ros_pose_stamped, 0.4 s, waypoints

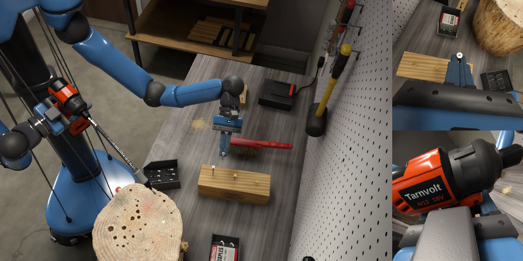R 355 162 451, -42 91 1, 76 36 -55, 65. L 593 534 238, 61 -44 -66, -56 -83 3, 4. Base. Camera 1134 203 1214, -55 24 -80, 42 91 -2
right_pose: {position: {x: 0.3552, y: 0.1617, z: 0.4514}, orientation: {x: -0.533, y: -0.460, z: -0.195, w: 0.683}}
right_gripper: {position: 0.0653}
left_pose: {position: {x: 0.5934, y: 0.5339, z: 0.2378}, orientation: {x: 0.873, y: -0.263, z: 0.390, w: 0.132}}
left_gripper: {position: 0.0039}
base: {forward: 0.0000, left: 0.0000, turn_left: 0.000}

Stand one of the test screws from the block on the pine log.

right_pose: {position: {x: 0.3542, y: 0.1609, z: 0.4537}, orientation: {x: -0.534, y: -0.463, z: -0.196, w: 0.680}}
right_gripper: {position: 0.0637}
left_pose: {position: {x: 0.6585, y: 0.3848, z: 0.2686}, orientation: {x: 0.840, y: -0.360, z: 0.372, w: 0.160}}
left_gripper: {position: 0.0000}
